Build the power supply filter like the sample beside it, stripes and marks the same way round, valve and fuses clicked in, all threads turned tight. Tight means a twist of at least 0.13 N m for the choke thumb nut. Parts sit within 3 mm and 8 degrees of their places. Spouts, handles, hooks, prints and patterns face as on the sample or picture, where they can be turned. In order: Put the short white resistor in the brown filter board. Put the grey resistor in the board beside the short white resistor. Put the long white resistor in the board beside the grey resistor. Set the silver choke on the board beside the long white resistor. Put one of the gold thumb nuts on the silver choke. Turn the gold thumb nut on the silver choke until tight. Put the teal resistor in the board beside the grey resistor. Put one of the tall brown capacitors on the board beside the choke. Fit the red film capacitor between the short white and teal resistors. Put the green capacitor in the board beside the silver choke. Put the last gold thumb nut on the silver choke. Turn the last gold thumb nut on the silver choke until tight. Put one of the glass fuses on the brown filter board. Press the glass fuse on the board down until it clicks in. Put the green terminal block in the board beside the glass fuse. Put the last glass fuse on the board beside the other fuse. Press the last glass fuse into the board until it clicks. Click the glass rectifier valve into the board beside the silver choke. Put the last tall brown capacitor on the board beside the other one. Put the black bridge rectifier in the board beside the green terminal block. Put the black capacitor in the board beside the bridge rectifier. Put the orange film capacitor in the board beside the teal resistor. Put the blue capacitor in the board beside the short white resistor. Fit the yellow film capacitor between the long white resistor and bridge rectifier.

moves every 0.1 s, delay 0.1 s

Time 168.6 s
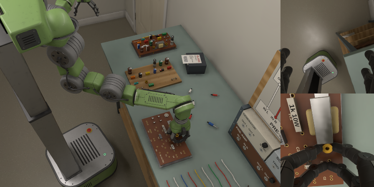C552 R548779391501600492599500515011t518487645i518514646m482505643r482495643e472711413 L410742607500600500600500498126t518574647i518426647m482426647r482574647e385700536

R493498500500544500500t500499500i500501500m500501500r500499500
R497499500500511500500t500499500i500501500m500501500r500499500
R502499499500476500500t501499500i500502500m500502500r500499500
R506499500500453500500t501498500i500502500m500502500r500498500e498512501 Le501499501
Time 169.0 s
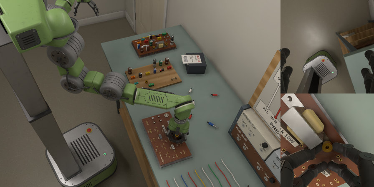C552 R546779391498600492597500477015t518485646i518517646m482508644r482493644e472708413 L410742607500600500600500498126t518574647i518426647m482426647r482574647e385700536

R507499501500444499500t500497500i500502500m500503500r500497500
R507500502500442500500m500502500r500498500
R506499503500442500500t500502500i500497500m500503503r500497503
R505500504500446500500t500504501i500495501m500502503
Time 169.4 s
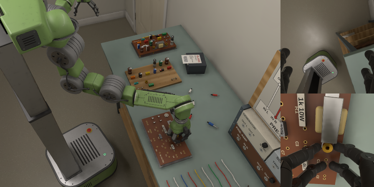C552 R549779392504600493586500552020t518482646i518518646m482510644r482491644e472712413 L410742607500600500600500498126t518574647i518426647m482426647r482574647e385700536

R503500504500456500500i500495500
R500499501500489500500t500500499i500498499r500501500
R496500497500525500500t500507496i500488494m500489495r500511495
R494499495500548500500t500514493i500479490m500480490r500520490
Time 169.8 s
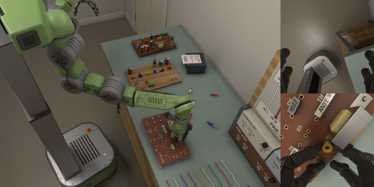C552 R551779393506600495560500580015t518485646i518516647m482512647r482489646e472714413 L410742607500600500600500498126t518574647i518426647m482426647r482574647e385700536

R492499495500556500500t500518492i500473487m500476487r500524487
R491498497500558499500i500473487m500479488r500521488
R491498498500558499500t500514494i500479490m500484491r500516491
R491499499500554500500t500505498i500493497m500494497r500505497
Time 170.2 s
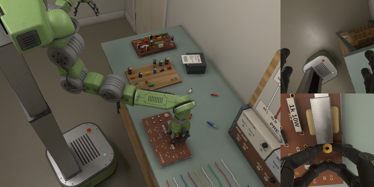C552 R548779391502600492599499515011t518487645i518514646m482506644r482495644e472711413 L410742607500600500600500498126t518574647i518426647m482426647r482574647e385700536

R493499500500544500500t501499500i500501500m500501500r500499500
R498499500500506500500t501499500i500501500m500501500r500499500
R504499501500466500500t501498500i500502500m500502500r500498500
R508499501500443500500t500498500i500502500m500502500r500498500
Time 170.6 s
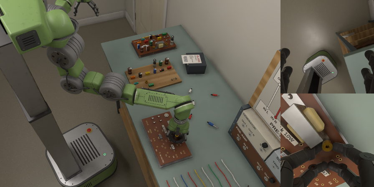C552 R546779391499600492598500482016t518485646i518516646m482508644r482493644e472708413 L410742606500600500600500498126t518574647i518426647m482426647r482574647e385700536

R508500502500439500500t500498500i500502500m500502500r500498500
R507499503500439500500m500505501r500496501
R505499504500442500500m500507501r500492501
R503499502500462500500t500499500m500507502r500492502
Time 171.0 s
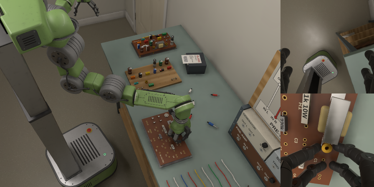C552 R550779392505600494579500562020t518483646i518519646m482511645r482490645e472712413 L410742607500600500600500498126t518574647i518426647m482426647r482574647e385700536

R501499501500484500500m500506501r500493501
Rm500504501r500496501
Rt500499501
Rt500502501i500498501m500498501r500501501
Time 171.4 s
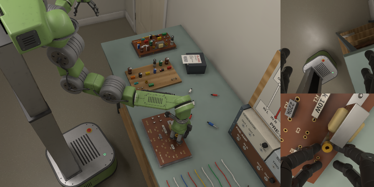C552 R551779393506600495562500579021t518482646i518519646m482518646r482482646e472713413 L410742607500600500600500498126t518574647i518426647m482426647r482574647e385700536

Rt500504500i500496500m500496500r500504500
Rt500506500i500495500m500495500
Rt500505500i500495500m500495500r500505500
Rt500501500i500498500m500499500r500501500
R499500500t500508496i500488495m500490496r500510496
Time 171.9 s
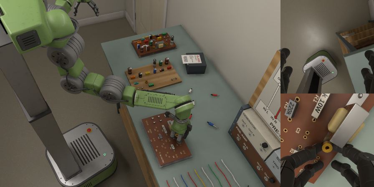C552 R551779393506600495562500578014t518486647i518516647m482514647r482486646e472713413 L410742607500600500600500498126t518574647i518426647m482426647r482574647e385700536

Rt500516492i500477489m500480490r500520490
Rt500520489i500471484m500475486r500525486
Ri500472485m500481489r500519489
Rt501520490i500471485m500481489r500519490
